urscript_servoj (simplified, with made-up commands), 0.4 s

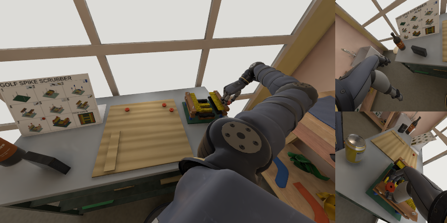R joints 91 113 -101 51 129 -98 -115, 136 -727 148, 0 0 -100, 60 80 0, 25, tips 15 27 124, 24 66 125, 7 67 125, -10 43 56, -22 42 51. L joints 4 118 36 118 110 -79 43, 401 303 462, 0 0 -100, -100 0 0, 96, tips 15 12 123, 21 -106 124, 4 -106 125, -13 -107 122, -28 -104 102. Torso joints 777. Base. Head -52 44. Camera 100 -65 604, 44 -57 -70, -79 -61 0
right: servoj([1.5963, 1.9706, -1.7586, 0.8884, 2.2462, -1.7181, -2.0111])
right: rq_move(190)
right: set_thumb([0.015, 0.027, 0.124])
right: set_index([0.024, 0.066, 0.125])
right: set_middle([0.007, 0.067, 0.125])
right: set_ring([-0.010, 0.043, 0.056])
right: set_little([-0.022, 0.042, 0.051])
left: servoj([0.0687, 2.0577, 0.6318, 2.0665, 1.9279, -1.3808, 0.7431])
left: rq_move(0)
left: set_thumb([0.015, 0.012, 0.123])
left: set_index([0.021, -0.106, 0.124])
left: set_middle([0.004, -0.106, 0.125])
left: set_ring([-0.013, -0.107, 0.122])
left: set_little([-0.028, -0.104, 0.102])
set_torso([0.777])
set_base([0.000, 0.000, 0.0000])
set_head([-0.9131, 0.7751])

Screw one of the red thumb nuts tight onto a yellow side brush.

right: servoj([1.6147, 1.9650, -1.8018, 0.8808, 2.2560, -1.7000, -2.0274])
right: rq_move(228)
right: set_thumb([0.016, 0.043, 0.120])
right: set_index([0.023, 0.058, 0.124])
right: set_middle([0.005, 0.059, 0.123])
right: set_little([-0.021, 0.041, 0.052])
set_base([0.000, 0.000, -0.0004])
